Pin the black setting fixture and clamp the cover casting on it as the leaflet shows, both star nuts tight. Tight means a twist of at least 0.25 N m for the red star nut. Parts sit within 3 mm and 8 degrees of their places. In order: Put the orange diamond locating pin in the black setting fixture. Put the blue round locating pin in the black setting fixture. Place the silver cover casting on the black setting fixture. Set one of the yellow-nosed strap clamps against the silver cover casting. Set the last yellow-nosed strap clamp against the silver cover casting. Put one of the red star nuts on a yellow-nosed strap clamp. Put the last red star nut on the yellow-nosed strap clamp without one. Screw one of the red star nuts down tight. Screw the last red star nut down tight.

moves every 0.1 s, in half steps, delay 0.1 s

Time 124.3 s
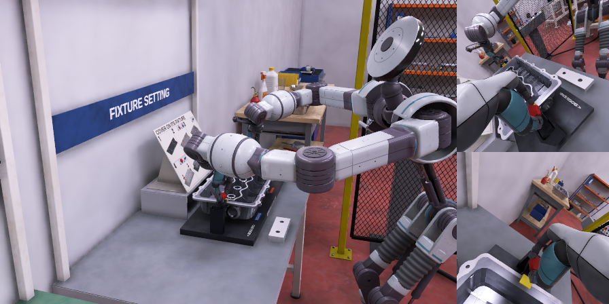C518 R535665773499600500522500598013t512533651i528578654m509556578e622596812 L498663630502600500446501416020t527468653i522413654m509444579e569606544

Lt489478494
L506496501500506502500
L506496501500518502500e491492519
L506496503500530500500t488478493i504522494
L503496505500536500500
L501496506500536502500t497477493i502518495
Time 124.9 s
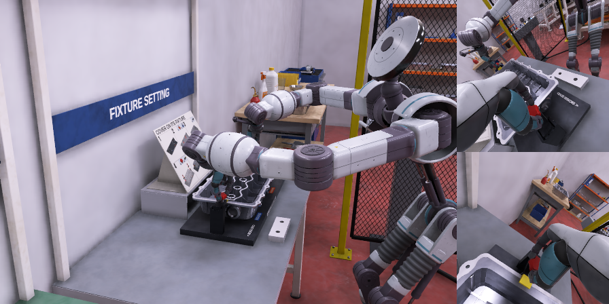C518 R535665773499600500522500598013t512533651i528578654m509556578e622596812 L499663630502600500437501422017t527467653i524417653m509444579e567605547

L501496508500524502500
hold
hold
L503496507498516502500
L503496509500530502500
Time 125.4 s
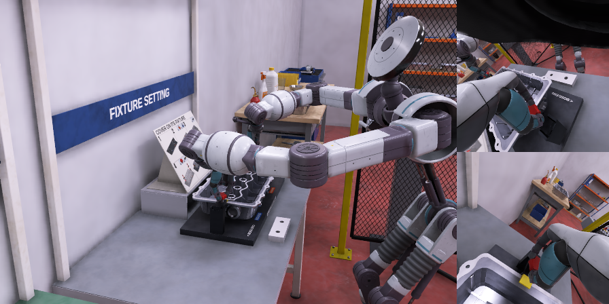C518 R535664773499600500522500598013t512533651i528578654m509556578e622596812 L498663629502600500425502434014t531465652i524419653m509444579e565605552

L503496509500536502500e482488544
L505496509498536502500e482486544
L505496507498524502500
Lt486482495i503518495
hold
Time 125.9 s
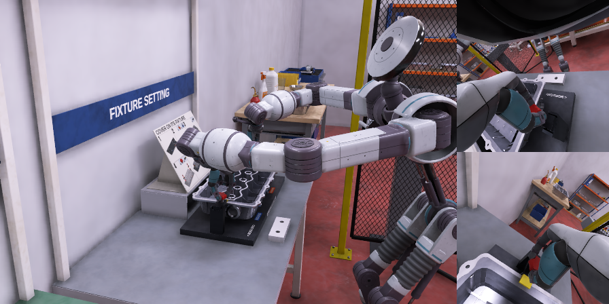C518 R535665773499600500522500598013t512533651i528578654m509556578e622596812 L498663630502600501411502454012t539463651i523419653m509444579e562604559

hold
Rt505510498i499490497 L505494505t488487497i502514497m500501501
R527498497t500501500i500499500 Lt486506502i500496501m500501506
Rt500499500i500501500 Lt490525503i499476502m500503510
Lt488534502i498469501m499500509
Rt500499500i498500500 Lt486537500i499472500m499499508
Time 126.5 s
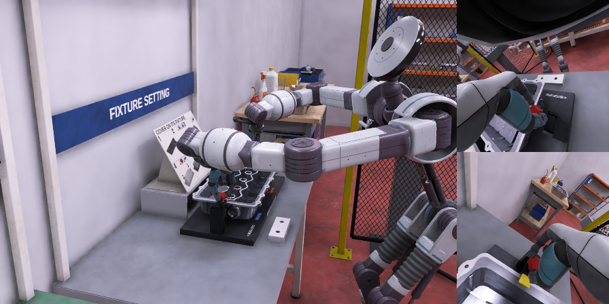C518 R536664772499600500523500597015t512532651i532580655m509556578e622596812 L498663630502600501411502455027t537473654i522405656m509446586e562604559

Rt500498500i498501500 Lt486521498i500488499m500499505
R522498500t500495500i497506500m500500501 Lt492506499
R522496500t505490501i493514500m500499506 L507490497t497498500
R522482500t507489501i489521499m500500507e504482503 L506478499
R524466502t507488502i486526499m500500507e507468505 L509462497498500500500t501498500
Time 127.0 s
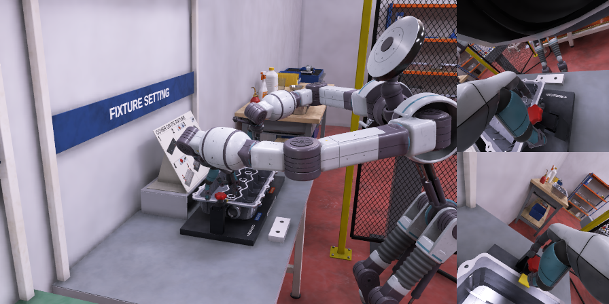C518 R536664772499600500523500597023t515525652i531582654m509555582e622596812 L498662630501600500410501456063t521499653i522387655m509445592e562603561

R533442510500502502500t504489501i485529498m500500507e526464513 L524448492494496497500
R530432515500494510500t502489501i493516499m500499506 L545442485489492492500t500499500
R532442524501486518500t501489500i500506500m500499505 L564458472482486485500e514480456
R537454531500480524500t501489500i502502501 L575478464477482480500e519484446
R543460536500478526500t501493500m500500502 L584486460475480478500e524492441
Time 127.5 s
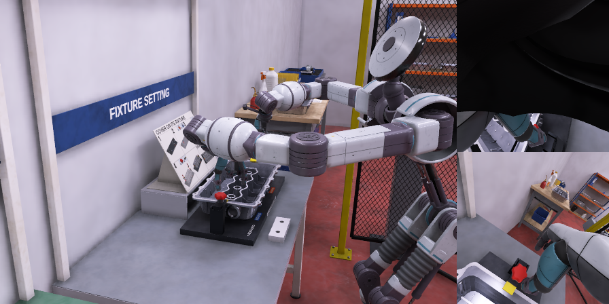C518 R544650777489599500516502599055t521508654i519613654m509555591e632590816 L509651626509599490414502449062t522498653i522387655m509445592e563598555

R547458536501478529500 L588482460475480478500e524494445
R548458539501478529500 L584476458475480478500e525490448
R546460538501478529500 L579476455473480477500e525490451
R544462538501478529500 L559470453473480477500e521486461
R543464536499478528500 L532466457475482478500e512484478
